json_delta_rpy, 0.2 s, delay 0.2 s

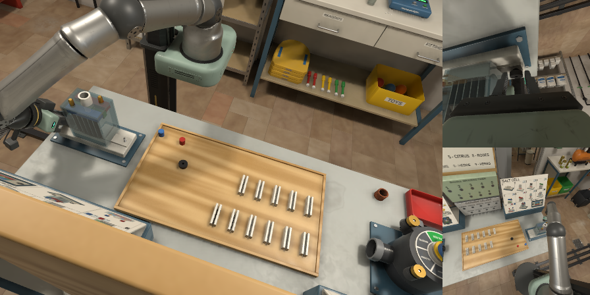R -226 -457 57, 14 67 -73, -98 20 0, 36. Base. Camera 296 -895 757, -7 59 -81, 95 28 13

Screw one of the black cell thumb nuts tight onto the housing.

{"arm": {"position": {"x": -0.4, "y": -0.1, "z": 0.0}, "rotation": {"roll": 0.0, "pitch": -0.1, "yaw": 0.2}, "grip": 0.02}}
